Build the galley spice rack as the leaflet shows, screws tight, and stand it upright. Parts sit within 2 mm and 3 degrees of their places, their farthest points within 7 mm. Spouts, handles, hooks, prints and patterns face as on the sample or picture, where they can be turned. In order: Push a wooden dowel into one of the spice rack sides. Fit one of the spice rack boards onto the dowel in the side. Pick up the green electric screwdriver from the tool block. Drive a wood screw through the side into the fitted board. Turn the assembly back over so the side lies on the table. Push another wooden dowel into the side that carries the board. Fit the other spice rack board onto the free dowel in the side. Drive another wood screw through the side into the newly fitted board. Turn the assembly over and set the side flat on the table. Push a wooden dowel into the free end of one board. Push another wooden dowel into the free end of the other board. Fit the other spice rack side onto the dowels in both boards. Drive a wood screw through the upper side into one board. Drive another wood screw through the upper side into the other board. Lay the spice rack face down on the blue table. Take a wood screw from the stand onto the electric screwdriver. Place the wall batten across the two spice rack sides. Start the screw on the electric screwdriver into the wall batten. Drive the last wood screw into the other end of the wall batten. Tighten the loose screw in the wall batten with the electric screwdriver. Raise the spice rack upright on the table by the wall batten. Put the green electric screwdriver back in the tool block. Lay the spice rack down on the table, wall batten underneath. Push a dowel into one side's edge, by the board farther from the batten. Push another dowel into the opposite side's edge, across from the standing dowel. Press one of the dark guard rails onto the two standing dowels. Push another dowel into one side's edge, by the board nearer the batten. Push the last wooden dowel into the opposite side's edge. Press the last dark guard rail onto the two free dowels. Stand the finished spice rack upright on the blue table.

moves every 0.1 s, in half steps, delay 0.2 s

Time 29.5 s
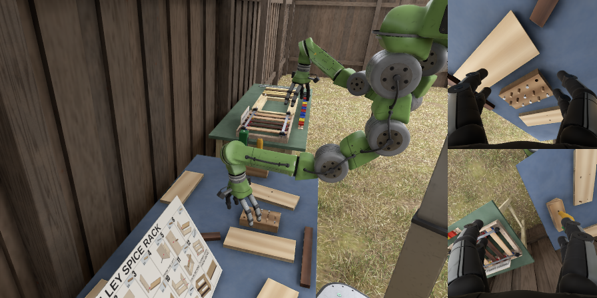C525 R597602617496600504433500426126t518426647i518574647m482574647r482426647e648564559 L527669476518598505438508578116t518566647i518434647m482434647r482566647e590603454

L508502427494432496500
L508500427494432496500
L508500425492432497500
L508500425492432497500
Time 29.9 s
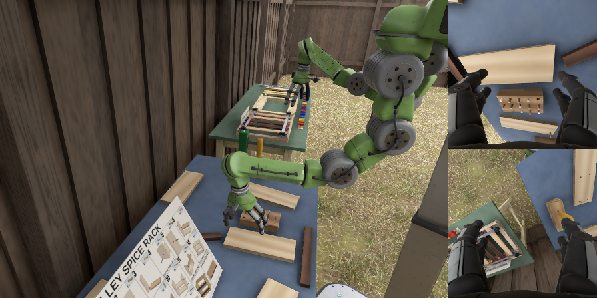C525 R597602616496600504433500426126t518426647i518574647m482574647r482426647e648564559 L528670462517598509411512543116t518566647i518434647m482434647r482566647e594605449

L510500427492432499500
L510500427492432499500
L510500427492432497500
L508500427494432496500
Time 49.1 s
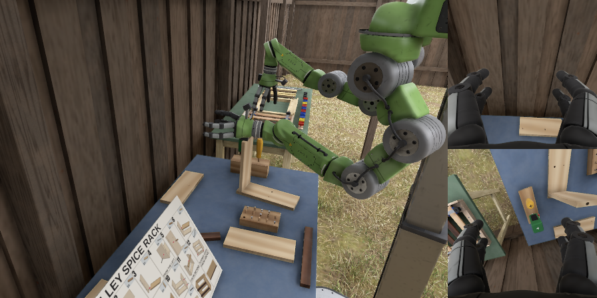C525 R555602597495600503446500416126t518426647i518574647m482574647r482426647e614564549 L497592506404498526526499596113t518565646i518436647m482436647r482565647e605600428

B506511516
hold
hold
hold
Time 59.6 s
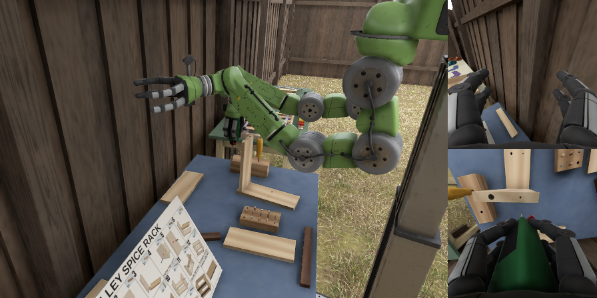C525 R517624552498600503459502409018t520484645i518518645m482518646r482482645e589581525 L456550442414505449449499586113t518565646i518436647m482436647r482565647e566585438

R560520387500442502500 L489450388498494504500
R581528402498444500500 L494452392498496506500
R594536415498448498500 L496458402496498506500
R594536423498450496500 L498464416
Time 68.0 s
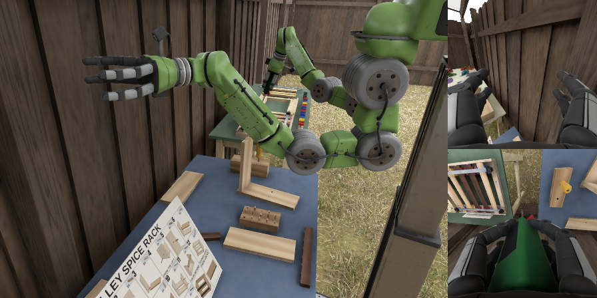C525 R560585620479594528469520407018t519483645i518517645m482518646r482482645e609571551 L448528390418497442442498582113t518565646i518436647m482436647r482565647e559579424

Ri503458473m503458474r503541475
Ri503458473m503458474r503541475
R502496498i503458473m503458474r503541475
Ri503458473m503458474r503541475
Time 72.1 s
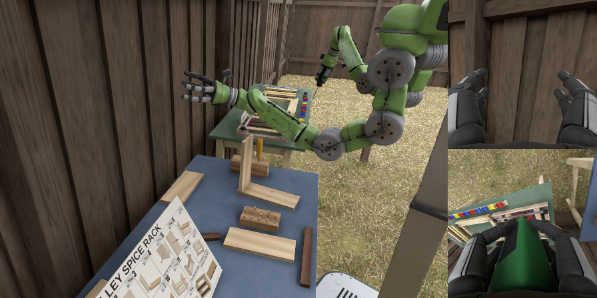C525 R638585666485594532447520417018t519483645i518517645m482518646r482482645e670570587 L473559508405474485488490599118t518567646i518433647m482433647r482567647e598599480

Ri504458472m504458474r504541475 L560584570501522510500
Ri504458472m504458474r504541475 L565584565501522510500
Ri504458472m504458474r504541475 L573580561501522510500
Ri504458472m504458474r504541475 L579576556501522508500
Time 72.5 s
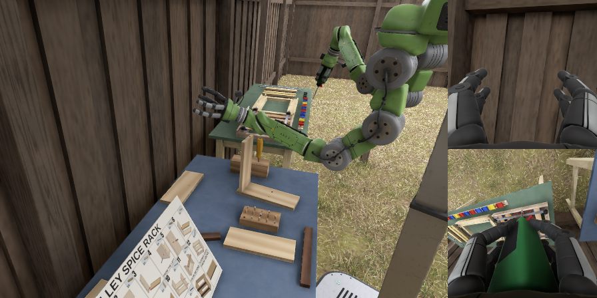C525 R638585666485594532447520417018t519483645i518517645m482518646r482482645e670570587 L484577526406465501505490599118t518567646i518433647m482433647r482567647e605607478

Ri504458472m504458474r504541475 L588570551500522504500
Ri504458472m504458474r504541475 L596566545498522502500
Ri504458472m504458474r504541475 L605562532498522500500
Ri504458472m504458474r504541475 L608558522498520496500
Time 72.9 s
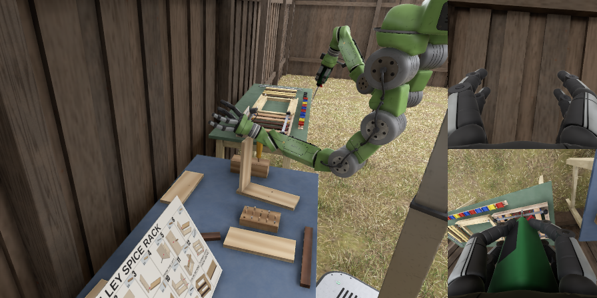C525 R638585666485594532447520417018t519483645i518517645m482518646r482482645e670570587 L500594540410460515521490597118t518567646i518433647m482433647r482567647e613612475

Ri504458472m504458474r504541475 L609560510495520492500
Ri504458472m504458474r504541475 L606566496491520489500
Ri504458472m504458474r504541475 L593578485487520483500
Ri504458472m504458474r504541475 L576588476484520477500
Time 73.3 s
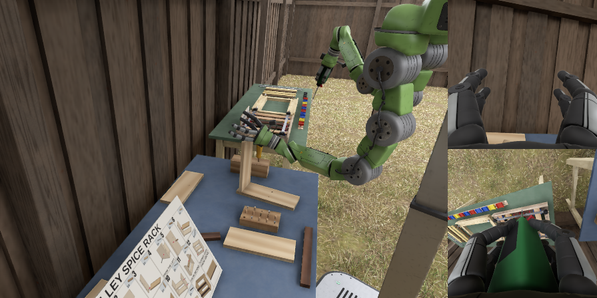C525 R638585666485594532447520417018t519483645i518517645m482518646r482482645e670570587 L525609548413463532537492592118t518567646i518433647m482433647r482567647e622614465

Ri504458472m504458474r504541475 L556602470482516473500
Ri504458472m504458474r504541475 L540612469480512471500
Ri504458472m504458474r504541475 L530618474480510469500
Ri504458472m504458474r504541475 L524620478482506469500
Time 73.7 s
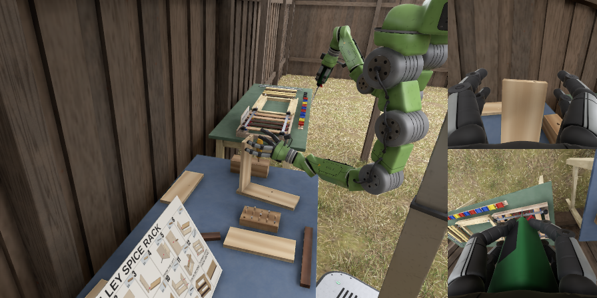C525 R638585666485594532447520417018t519483645i518517645m482518646r482482645e670570587 L541626545414479546548495588118t518567646i518433647m482433647r482567647e630612451

Ri504458472m504458474r504541475 L523622484482502469500
Ri504458472m504458474r504541475 L523618490482500469500
Ri504458472m504458474r504541475 L520608496480496471500
Ri504458472m504458474r504541475 L514596501480492471500
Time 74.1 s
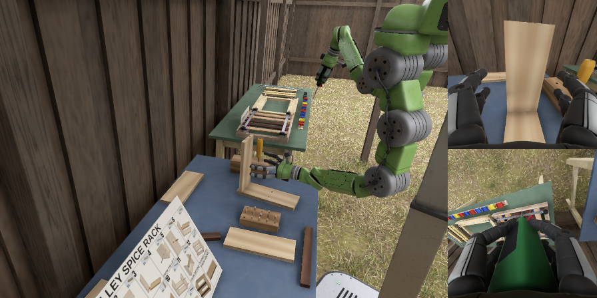C525 R638585666485594532447520417018t519483645i518517645m482518646r482482645e670570587 L548655540415507552552496586118t518567646i518433647m482433647r482567647e631612448

Ri504458472m504458474r504541475 L508572503482492473500
Ri504458472m504458474r504541475 L500546506484494479500
Ri504458472m504458474r504541475 L488526507489496487500
Ri504458472m504458474r504541475 L479514510
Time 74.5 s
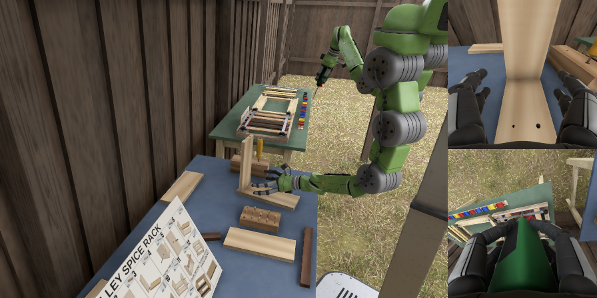C525 R638585666485594532447520417018t519483645i518517645m482518646r482482645e670570587 L551676541416531545547498588118t518567646i518433647m482433647r482567647e627613453

Ri504458472m504458474r504541475 L483506507
Ri504458472m504458474r504541475 L492502501
Ri504458472m504458474r504541475
Ri504458472m504458474r504541475
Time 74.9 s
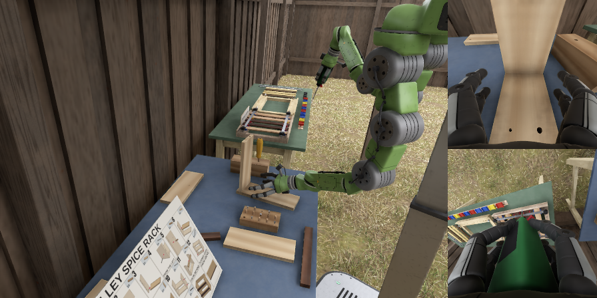C525 R638585666485594532447520417018t519483645i518517645m482518646r482482645e670570587 L548680543417537542546500589118t518567646i518433647m482433647r482567647e626613458

Ri504458472m504458474r504541475
Ri504458472m504458474r504541475
Ri504458472m504458474r504541475
Ri504458472m504458474r504541475 L498500496
Ri504458472m504458474r504541475
Ri504458472m504458474r504541475
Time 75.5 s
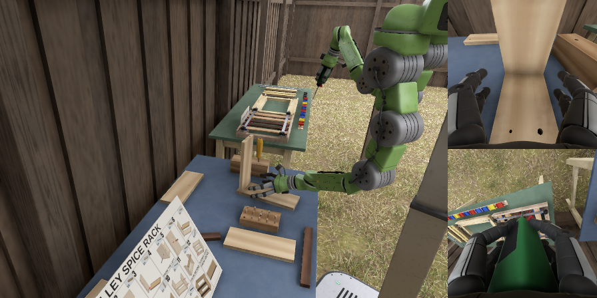C525 R638585666485594532447520417018t519483645i518517645m482518646r482482645e670570587 L548680543418538542546500589118t518567646i518433647m482433647r482567647e626613458

Ri504458472m504458474r504541475
Ri504458472m504458474r504541475
Ri504458472m504458474r504541475 L496500502
Ri504458472m504458474r504541475 L485506515
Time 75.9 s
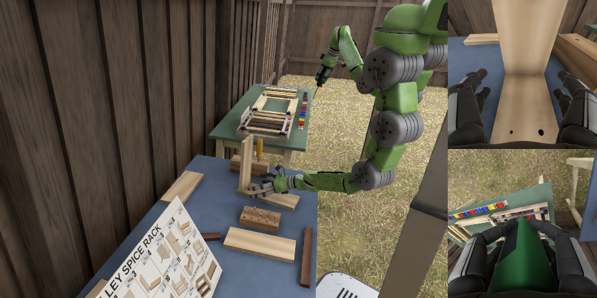C525 R638585666485594532447520417018t519483645i518517645m482518646r482482645e670570587 L547680542417538542546500589118t518567646i518433647m482433647r482567647e626613458

Ri504458472m504458474r504541475 L472512524500498500500
Ri504458472m504458474r504541475 L458518527
Ri504458472m504458474r504541475 L454518524
Ri504458472m504458474r504541475 L461516517
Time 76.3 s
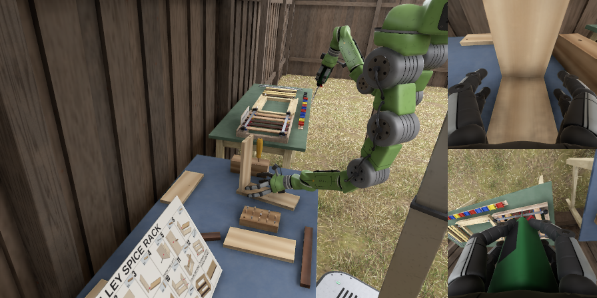C525 R638585666485594532447520417018t519483645i518517645m482518646r482482645e670570587 L543682546417537542545500589118t518567646i518433647m482433647r482567647e624614462

Ri504458472m504458474r504541475 L473512510
Ri504458472m504458474r504541475
Ri504458472m504458474r504541475 L498500498
Ri504458472m504458474r504541475
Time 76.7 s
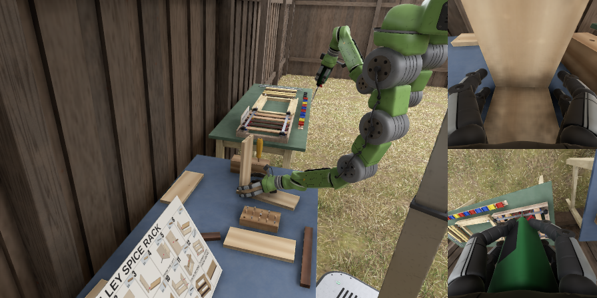C525 R638585666485594532447520417018t519483645i518517645m482518646r482482645e670570587 L536686550417537542545500589118t518567646i518433647m482433647r482567647e619615471

Ri504458472m504458474r504541475
Ri504458472m504458474r504541475 Lt500495500i500503500m500503500r500496500
Ri504458472m504458474r504541475 Lt500494500i500504500m500504500r500495500
Ri504458472m504458474r504541475 Lm500504500r500495500
Ri504458472m504458474r504541475 Li500504500m500504500r500495500
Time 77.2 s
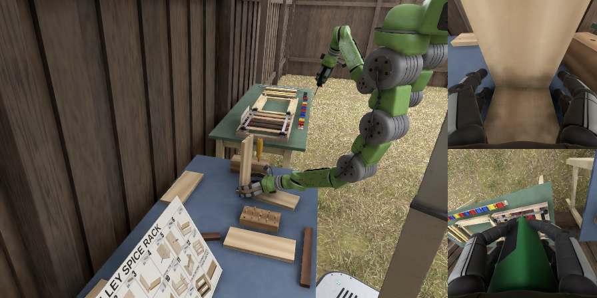C525 R638585666485594532447520417018t519483645i518517645m482518646r482482645e670570587 L536686550417538542545500589118t518567646i518433647m482433647r482567647e619614472

Ri504458472m504458474r504541475 Lt500499500i500504500m500504500r500495500
Ri504458472m504458474r504541475 Lt500499500m500504500r500495500
Ri504458471m504458474r504541475 Lt500498500i500504500m500504500r500495500
Ri504458471m504458474r504541475 Lt500497500i500504500m500504500r500495500
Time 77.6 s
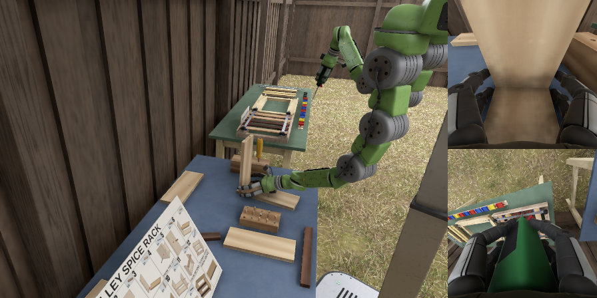C525 R638585666485594532447520417018t519483645i518517645m482518646r482482645e670570587 L536686550417538541545500589106t518561647i518439647m482439647r482560647e619614472

Ri504458471m504458474r504541475 Lt500497500m500504500r500495500
Ri504458472m504458474r504541475 Lt500497500i500504500m500504500r500500501
Ri504458472m504458474r504541475 Lt500497500i500499500m500499500r500501500
Ri504458472m504458474r504541475 Lt500497500
Ri504458472m504458474r504541475 Lt500489501i500517501m500518501r500481501
Ri504458472m504458474r504541475 Lt500471499i500545495m500546495r500455495
Ri504458471m504458474r504541475 Lt500454492i500567481m500567481r500434481
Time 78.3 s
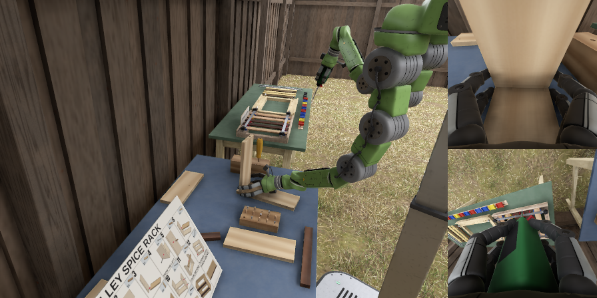C525 R638585666485594532447520417018t519483645i518517645m482518646r482482645e670570587 L536686550417538542545500589099t518556646i518442647m482442647r482557647e619614472

Ri504458471m504458474r504541475 Lt500452490i500569479m500569478r500432478
Ri504458472m504458474r504541475 Li500567479
Ri504458472m504458474r504541475
Ri504458471m505458474r505541475
Ri504458471m505458474r505541475
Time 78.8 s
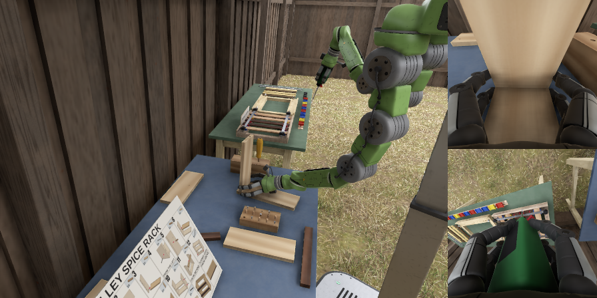C525 R638585666485594532447520417018t519483645i518517645m482518646r482482645e670570587 L536686550417537542545500589093t518554647i518445647m482445647r482554647e619614472

Ri504458471m505458474r505541475
Ri504458471m505458474r505541475 L500490498
Ri504458471m505458474r505541475 L500472498
Ri504458471m505458474r505541475 L500456498496502502500
Ri504458471m505458474r505541475 L502458496483504511500
Ri504458471m505458474r505541475 L504462494471506518500
